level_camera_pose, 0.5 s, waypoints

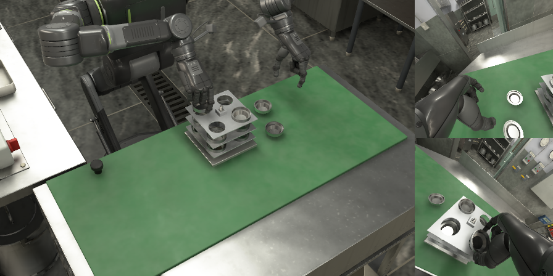R -11 923 1035, 0 100 0, 54 0 -84, 35, tips 15 12 124, 16 79 125, 6 45 64, -10 42 57, -22 41 52. L 247 916 1138, -13 98 -17, -79 0 62, 44, tips 15 -6 124, 15 -87 125, 6 -43 74, -10 -40 66, -21 -39 60. Base. Camera 1079, 1 72 70, 100 -1 0
R497731509500600500554500416035t500500500i500500500m500500500r500500500l500500500 L562729535487598483421500562044t500500500i500500500m500500500r500500500l500500500 B500500500

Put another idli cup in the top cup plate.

R497734509501600501554500416038t500498500i500502500l501500500 L561730535488598484421500562045t500501500l500500501
